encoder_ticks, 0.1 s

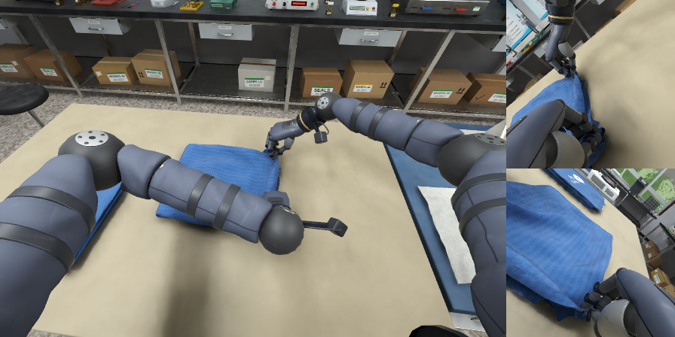R joints 76 37 -88 68 117 -53 -59, 626 -148 32, 3 8 -100, 26 96 8, 0, tips 14 51 120, 23 57 126, 4 50 123, -13 49 122, -28 51 109. L joints 83 0 -107 114 38 -92 111, 395 -103 31, 7 0 -100, -99 15 -7, 0, tips 18 -53 118, 24 -56 125, 5 -54 124, -13 -52 122, -28 -53 109. Torso joints 638. Base. Head -7 49. Camera 128 -10 547, 66 -8 -75, -12 -99 0
2914,2473,1048,2822,3382,1449,1382,0,14,51,120,23,57,126,4,50,123,-13,49,122,-28,51,109,2991,2050,827,3344,2476,1003,3316,0,18,-53,118,24,-56,125,5,-54,124,-13,-52,122,-28,-53,109,638,0,0,2048,1969,2602

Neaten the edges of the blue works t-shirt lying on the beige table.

2917,2477,1059,2825,3389,1442,1382,0,20,77,103,19,33,114,5,43,120,-13,49,122,-27,52,109,3000,2054,841,3351,2489,997,3309,0,20,-74,104,19,-35,115,5,-45,120,-13,-51,122,-28,-53,109,638,0,0,2048,1970,2602
